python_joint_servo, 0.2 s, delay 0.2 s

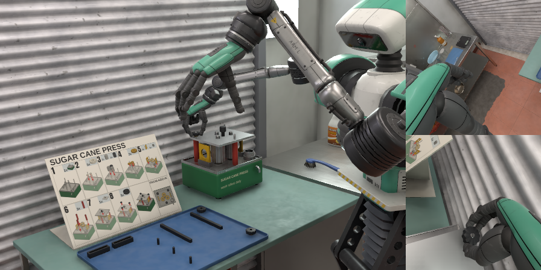R joints 27 96 -44 62 118 -44 -27, 386 -721 229, 0 0 -100, 97 -24 0, 24, tips 13 27 124, 24 66 125, 6 67 125, -10 40 62, -21 39 56. L joints 89 41 -44 95 62 -109 38, 504 207 526, 0 0 -100, -100 0 0, 96, tips 15 12 123, 21 -106 124, 4 -106 125, -13 -107 122, -28 -104 102. Torso joints 445. Base. Camera 689 1153 739, -17 -95 -26, -98 18 -4
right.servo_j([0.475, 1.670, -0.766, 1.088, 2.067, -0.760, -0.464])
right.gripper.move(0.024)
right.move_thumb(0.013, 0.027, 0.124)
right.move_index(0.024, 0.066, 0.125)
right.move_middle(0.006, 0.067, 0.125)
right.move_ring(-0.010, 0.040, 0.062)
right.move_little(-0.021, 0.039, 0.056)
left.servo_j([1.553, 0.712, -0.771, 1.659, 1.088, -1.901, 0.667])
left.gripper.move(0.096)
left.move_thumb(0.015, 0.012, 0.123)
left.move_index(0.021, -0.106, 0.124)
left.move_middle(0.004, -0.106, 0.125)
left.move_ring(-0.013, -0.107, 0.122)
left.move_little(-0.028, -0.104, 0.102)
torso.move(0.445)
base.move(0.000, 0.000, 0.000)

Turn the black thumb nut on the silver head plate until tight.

right.servo_j([0.349, 1.748, -0.705, 1.331, 1.404, -0.735, 0.718])
right.gripper.move(0.009)
right.move_thumb(0.018, 0.043, 0.120)
right.move_index(0.022, 0.056, 0.122)
right.move_middle(0.006, 0.059, 0.123)
right.move_ring(-0.010, 0.041, 0.058)
right.move_little(-0.021, 0.039, 0.053)
left.servo_j([1.547, 0.716, -0.771, 1.668, 1.089, -1.899, 0.671])
torso.move(0.448)
